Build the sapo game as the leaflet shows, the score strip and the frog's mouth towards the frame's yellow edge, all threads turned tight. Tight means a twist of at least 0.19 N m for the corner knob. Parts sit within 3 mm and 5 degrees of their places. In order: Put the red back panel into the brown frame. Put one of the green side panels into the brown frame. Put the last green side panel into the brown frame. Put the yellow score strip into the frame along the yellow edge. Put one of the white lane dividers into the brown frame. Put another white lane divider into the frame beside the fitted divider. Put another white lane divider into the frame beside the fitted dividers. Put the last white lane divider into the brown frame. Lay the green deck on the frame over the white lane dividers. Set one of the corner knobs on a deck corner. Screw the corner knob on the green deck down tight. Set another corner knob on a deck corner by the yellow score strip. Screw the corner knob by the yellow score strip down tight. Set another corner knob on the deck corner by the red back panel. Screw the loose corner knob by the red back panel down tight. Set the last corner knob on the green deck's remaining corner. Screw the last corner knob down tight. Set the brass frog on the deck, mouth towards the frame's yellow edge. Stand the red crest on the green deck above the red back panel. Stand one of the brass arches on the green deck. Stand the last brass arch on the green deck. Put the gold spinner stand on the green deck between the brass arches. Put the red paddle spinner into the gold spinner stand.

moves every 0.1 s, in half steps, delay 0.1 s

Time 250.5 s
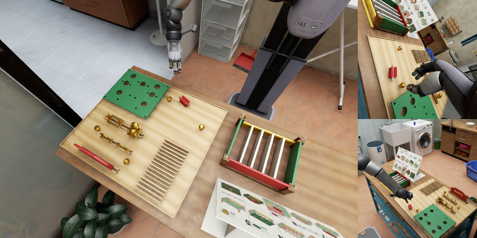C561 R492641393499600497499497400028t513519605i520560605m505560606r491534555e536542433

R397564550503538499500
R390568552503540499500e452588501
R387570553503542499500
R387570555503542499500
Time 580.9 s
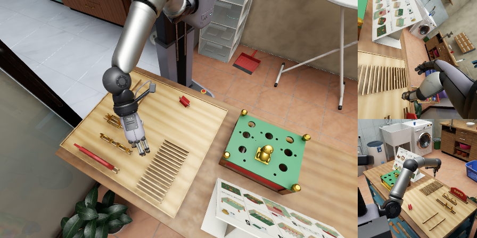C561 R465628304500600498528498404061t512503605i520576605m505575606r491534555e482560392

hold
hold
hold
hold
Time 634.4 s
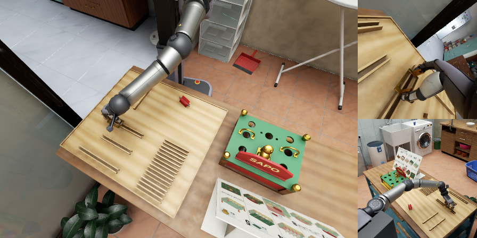C561 R420672348500600500413500549063t513501605i520577605m505577605r492534555e496607386

R501498503
Rr500500498
R501494503r500500498
R501476503r500500498
R501454503r500500498
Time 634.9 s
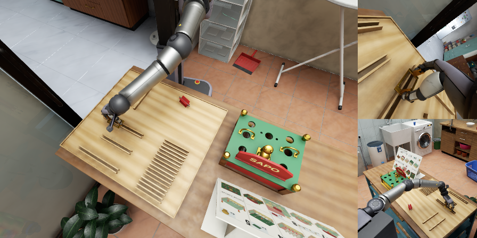C561 R420672348500600500413500549062t512502605i520576605m505576605r492534551e496607386

R502426505500502500500
R505402508500506500500r500501498
R508382512500512500500
R511370515500518500500
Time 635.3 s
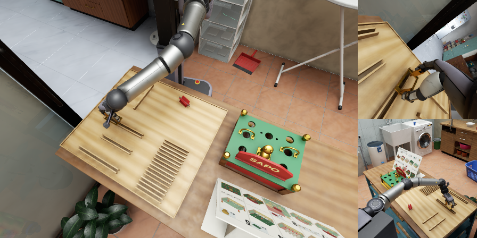C561 R420664349500600500413500550062t512502605i520576605m505576605r492534549e499606386

R514364518500522500500r500501499
R515364521500524500500
R515366521500524500500
R514374520500522500500
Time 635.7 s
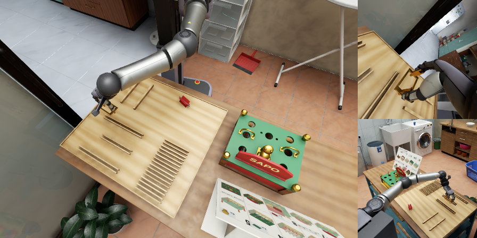C561 R422644351500600500419500559062t512502605i520576605m505576605r492536548e501604385

R512396518501518498500
R509420514501514498500
R506450511
hold
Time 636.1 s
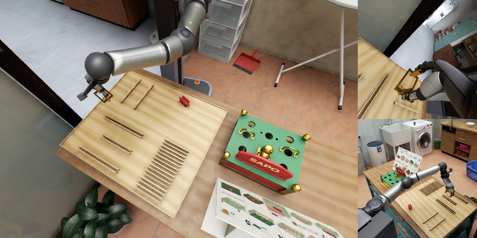C561 R423627354500600501426500567062t512502605i520576605m505576605r492536548e497603386

R505490504500502500500
hold
hold
hold
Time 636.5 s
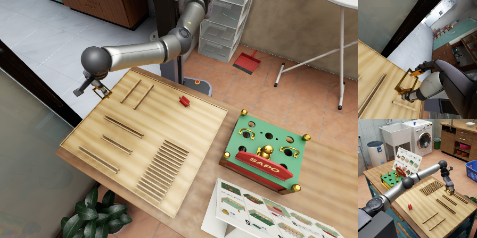C561 R424624354501600501427500569062t512502605i520576605m505576605r492536548e496602387

hold
B506499505
B516496515
R506496500 B528494526
B538492537
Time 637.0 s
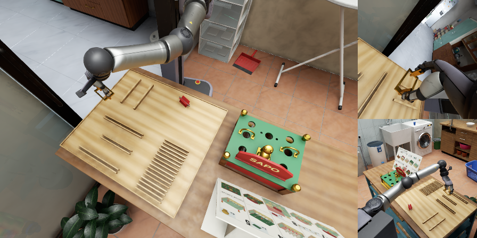C561 R428624352501600501426500568062t512502605i520576605m505576605r492536548e500602385

B548490546
R505496504 B556489553
B562488559
B565488563
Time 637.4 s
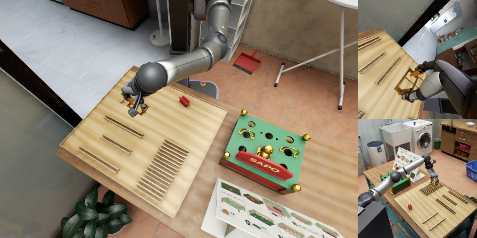C561 R465624335501600501418500558062t512502605i520576605m505576605r492536548e532602377

B567488564
B567488564
B564488561
B559489557
